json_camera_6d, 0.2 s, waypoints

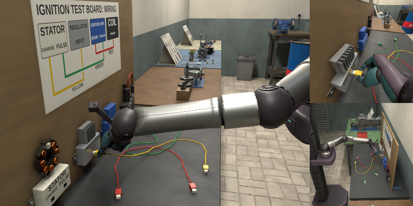R -173 157 907, -56 73 40, 23 -32 92, 4, tips 15 34 124, 15 61 126, 7 46 62, -10 43 56, -22 42 51. Base. Camera 515, 0 -95 -32
{"arm": {"position": [-0.173, 0.157, 0.907], "rotation": [-0.796, -0.605, -0.010, 0.234, -0.322, 0.917], "gripper": 0.004, "thumb": [0.015, 0.034, 0.124], "index": [0.015, 0.061, 0.126], "middle": [0.007, 0.046, 0.062], "ring": [-0.010, 0.043, 0.056], "little": [-0.022, 0.042, 0.051]}, "base": [0.000, 0.000, 0.000]}

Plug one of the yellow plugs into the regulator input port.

{"arm": {"position": [-0.175, 0.157, 0.907], "rotation": [-0.795, -0.606, -0.013, 0.230, -0.322, 0.918], "gripper": 0.000, "thumb": [0.018, 0.050, 0.119], "index": [0.018, 0.043, 0.119], "middle": [0.007, 0.046, 0.062], "ring": [-0.010, 0.043, 0.056], "little": [-0.021, 0.042, 0.051]}, "base": [0.000, 0.000, 0.000]}
